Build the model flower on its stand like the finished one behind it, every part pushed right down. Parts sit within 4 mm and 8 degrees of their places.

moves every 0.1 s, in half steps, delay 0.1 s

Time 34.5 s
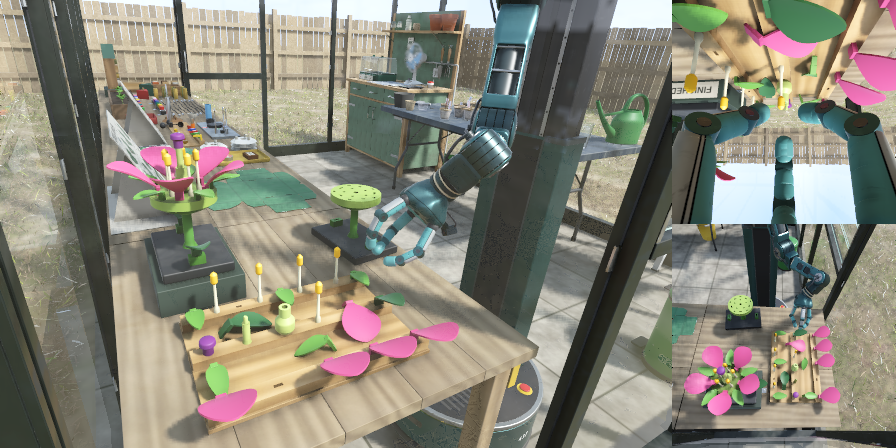C524 R525587415433569473501464407032t500476652i521512652m479512652e586543473

B460500500
B469500500
B479500500
B488500500
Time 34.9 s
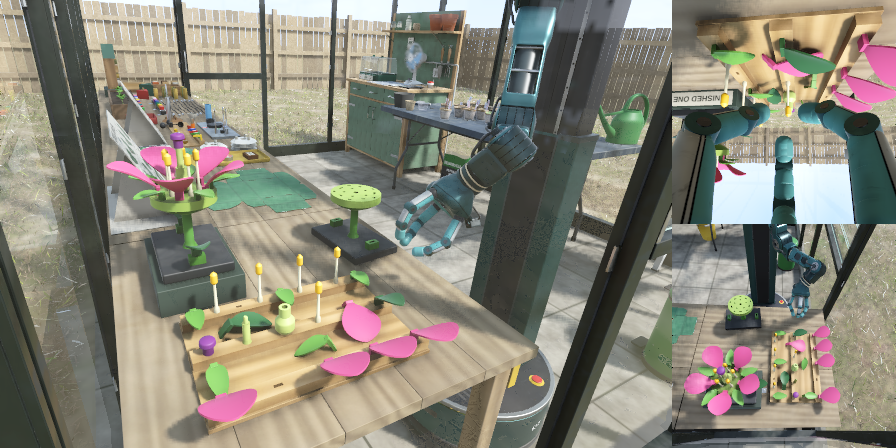C524 R538587424433569473501464407032t500476652i521512652m479512652e601543483

hold
hold
hold
hold
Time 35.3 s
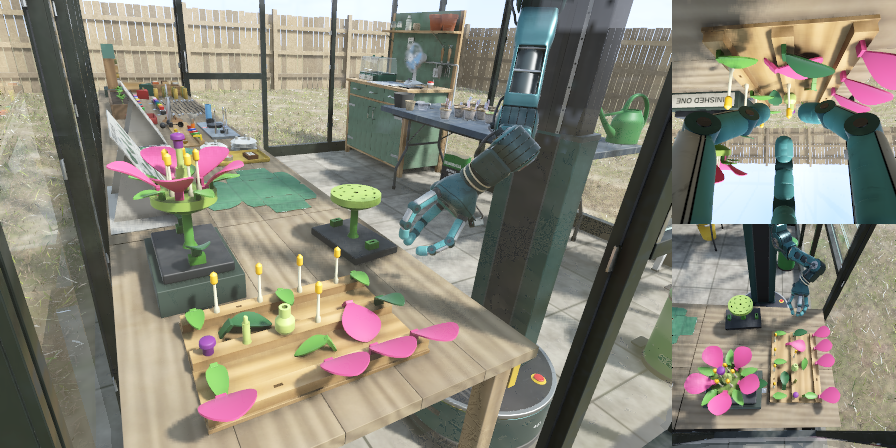C524 R539588425433569473501464407032t500476652i521512652m479512652e603543485

hold
hold
R500508500e500508500
R498524499e500524500
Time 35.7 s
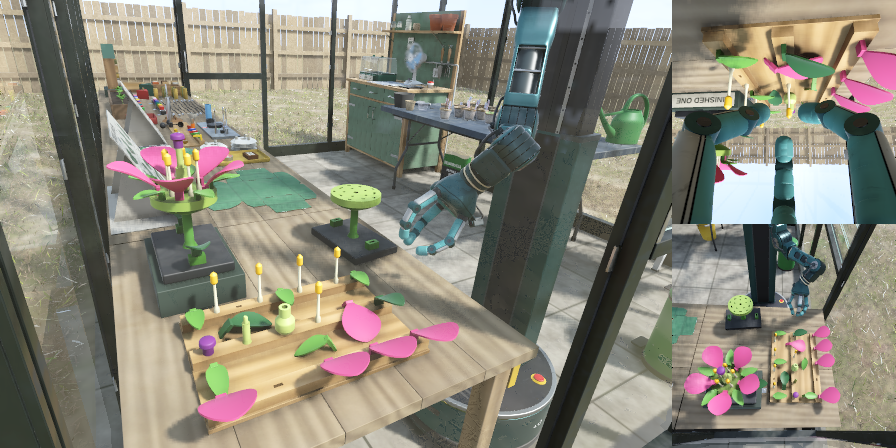C524 R539587425433569473501464407032t500476652i521512652m479512652e603543485

R498540499e500538500
R500550500e500544500
R502552501e500544500
R502548501e500544500
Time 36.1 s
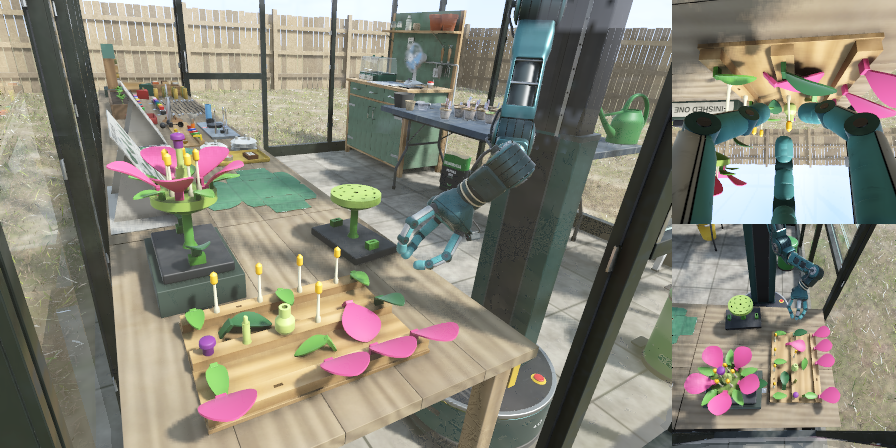C524 R539597425433569473501464407032t500476652i521512652m479512652e603550485

R500542500e500544500
R500534500e500544500
R500518500e500530500
hold
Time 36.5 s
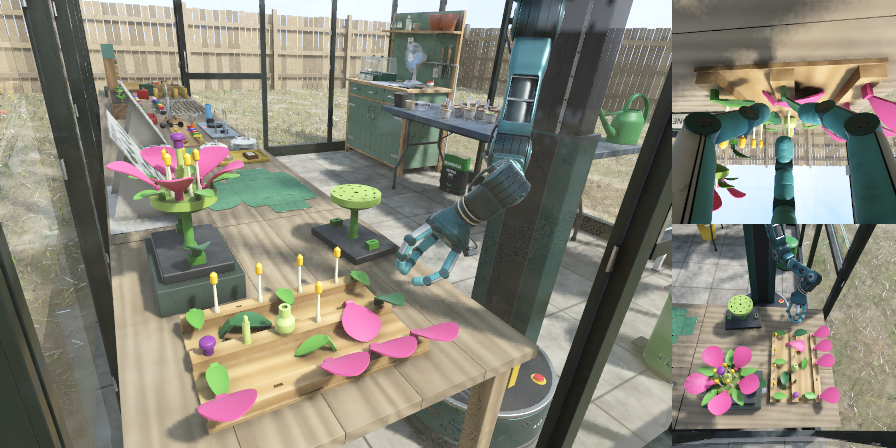C524 R539605425433569473501464407032t500476652i521512652m479512652e603559485

hold
hold
hold
R477526492t500501500m501500500
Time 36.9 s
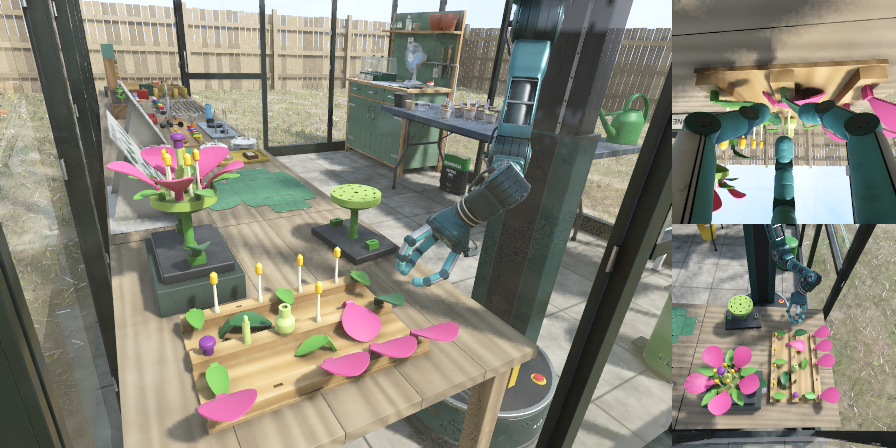C524 R539605425433569473501464407032t500476652i521512652m479512652e603560485

R457550482
R448550479t500505498i493496497m506496497
R447536481t500502500i498499500m501499500
R457524484t500502499i498499499m502499499
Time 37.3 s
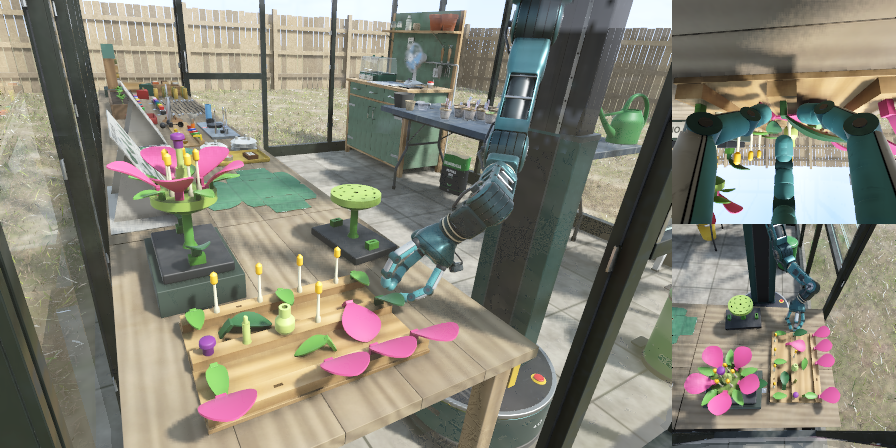C524 R531613421433569473501464407026t500479652i518511651m482511651e599556480

R470516489t500507498i492495497m508495497
R487508495t500501501i499500501m501499501
R496502499t500504499i495497498m505497498
R500500500500498500500t500510496i489493494m511494495
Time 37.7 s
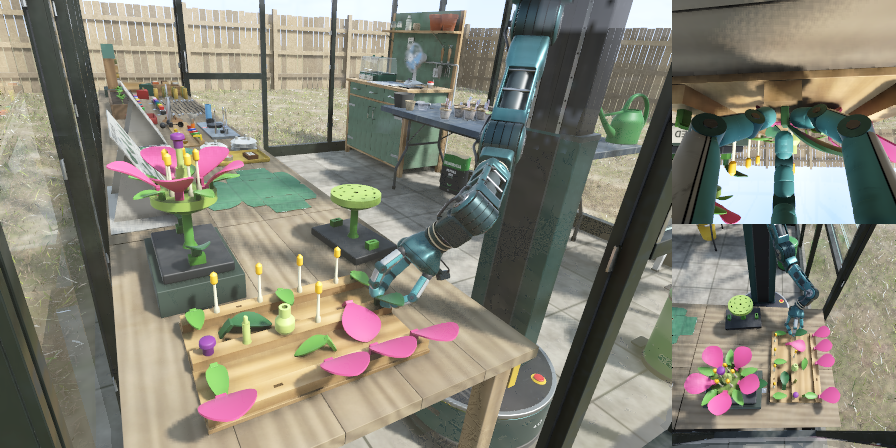C524 R525616419433569473501464407017t500482651i514508651m485508651e593550474

Rt500498501i503501501m498501501
Ri505503503m495503503
Rt500492503i508504504m491505504
Rt500496501i504502502m495503502
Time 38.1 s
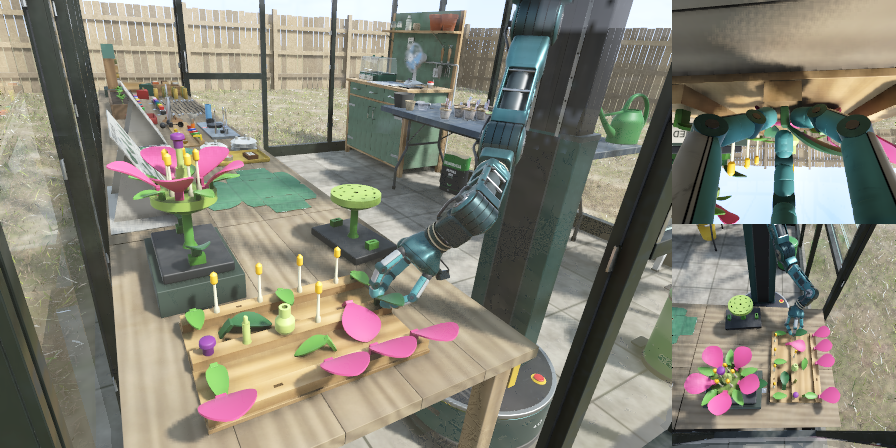C524 R525616419433569472502464407018t500483651i515509651m485509651e593550475

Ri501501501m499501501
Rt500497501
Rt500503501i496498500m503498500
Ri495497500m505497500
Rt500504501
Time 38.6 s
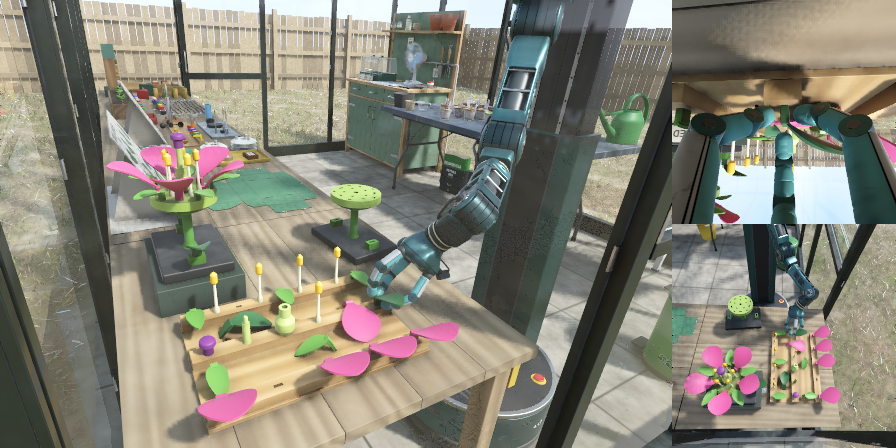C524 R525616419433569472502464407022t500481652i517510653m483510653e593550475

Rt500505500i495497500m505497500
Rt500505500i495497500m505497500
Rt500505500i495497500m505497500
Rt500501500i498499499m502499499
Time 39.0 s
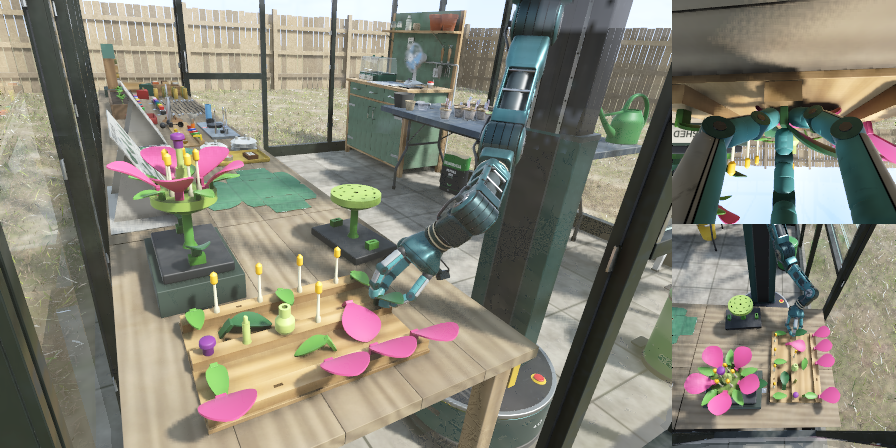C524 R525616419433569472502464407010t500487653i512507653m488507653e593550475

Rt500506497i491495495m509495495
Rt500512493i483490489m516491489
Rt500517490i477487484m522487485
R500498500m519489487
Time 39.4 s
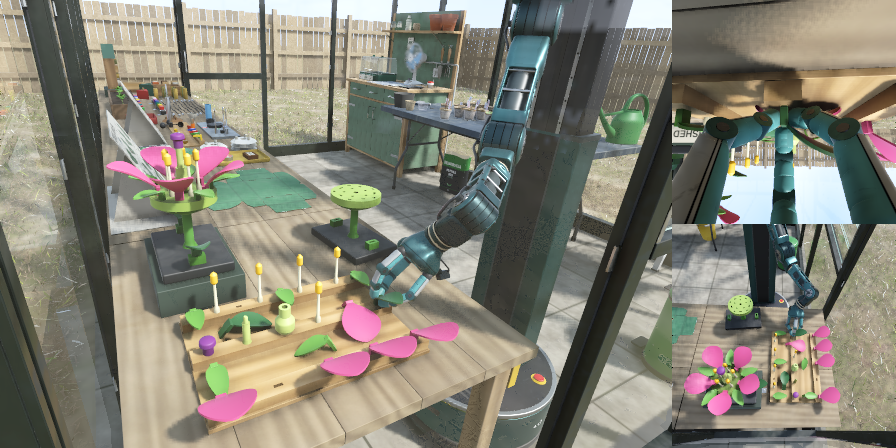C524 R525616419433569472502464407006t500489652i511506653m490506652e593550475

R500490500i478487484
R502480501m515491490
R502466501i478487484
R504460508
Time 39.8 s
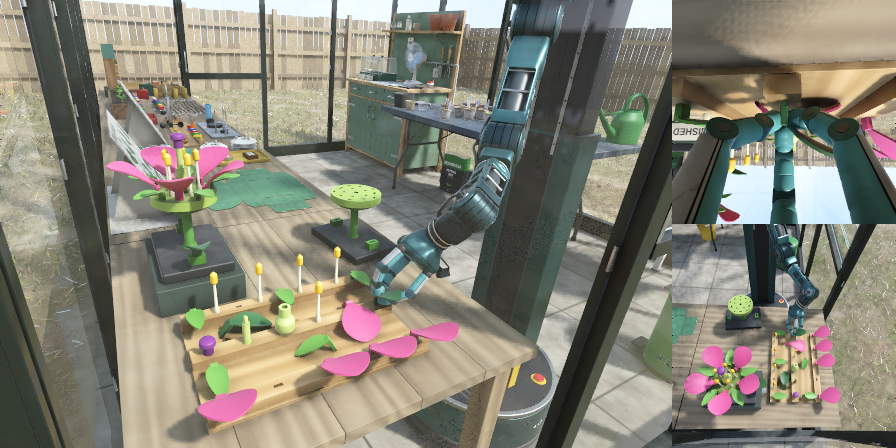C524 R525614419433569472502464407003t500490651i510506653m493504650e594551475

R507460522
R512468543501498498500t500512493i480487486m513493492
R519482566501496498500t500511494i482488488m510495494
R524494585501496498500t500512493i480487486m512494493
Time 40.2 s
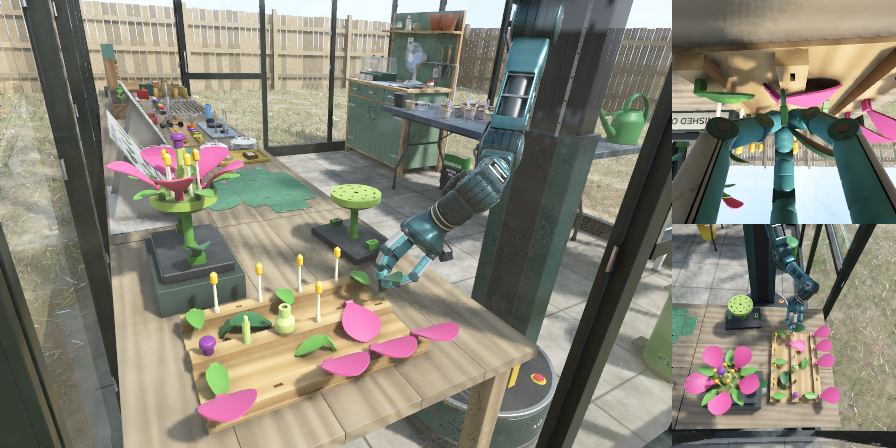C524 R526607422434569472502464407002t500491651i510506652m493504650e596556481

R527500597500496500500t501514492i478486484m514492491
R527502601498494499500i478486484
R527504601497494501500t501514492i478486484m514493491
R525504602499494504500t501514492i479486484m514493491
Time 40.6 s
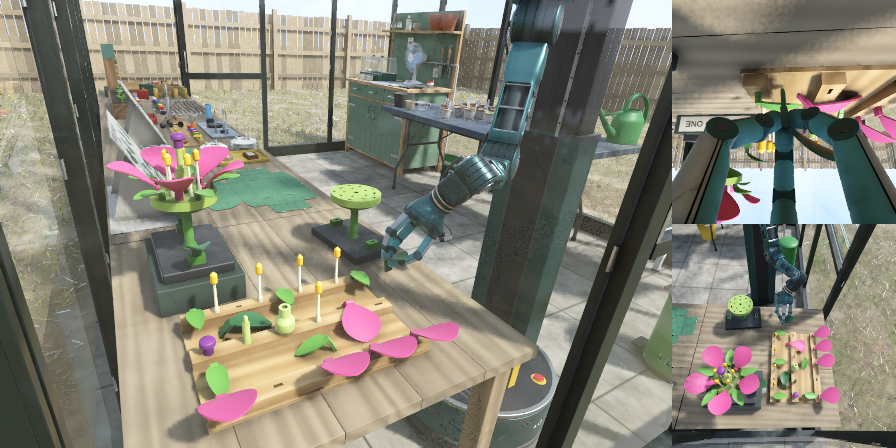C524 R532606443436571469505464407002t500491651i510506652m493504650e604567500

R525504602498496506500t501513493i480486485m513494493
R525502601495496507500t501511494i482487487m511495494
R525502601495494509500t501509495i484488489m508497496
R523502600496494511500t501509495i484488489m508497496
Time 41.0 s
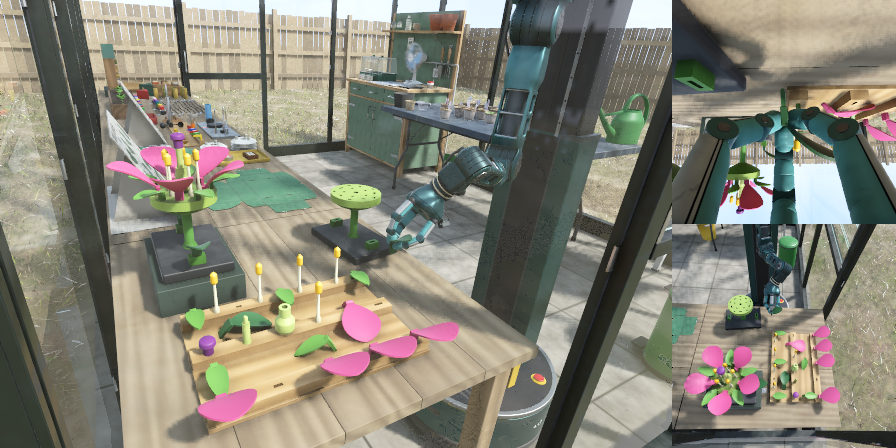C524 R537606465436568465510462408002t500491651i510506652m493504651e616573520

R520502597496496511500t501509495i484488489m508497496
R512502579494498511500t501509495i484488489m508497496
R494502545495498509500t501509495i484488489m508497496
R483502517497500508500t501510495i484487488m508497496
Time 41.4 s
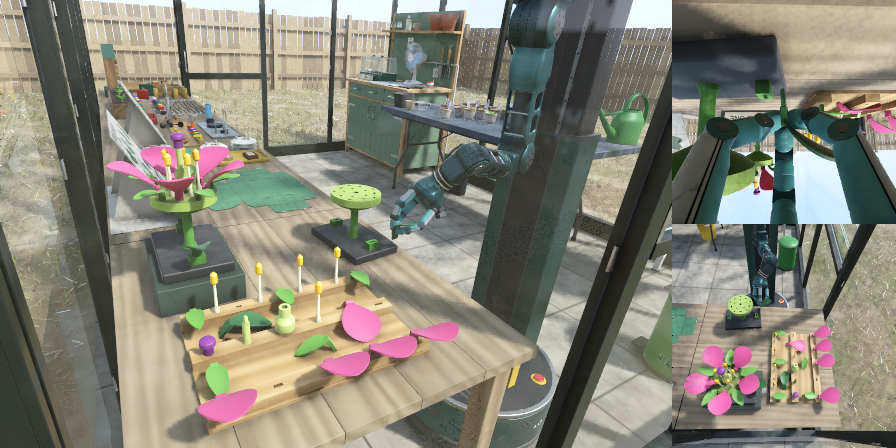C524 R541607483433563461516460410003t500491651i510506652m493504651e631572536

R486502503498500506500t501510495i484487488m508497496
Rt501510495i484487488m508497496
Rt501510494i484487487m508497496
Rt501510494i484487487m507498496
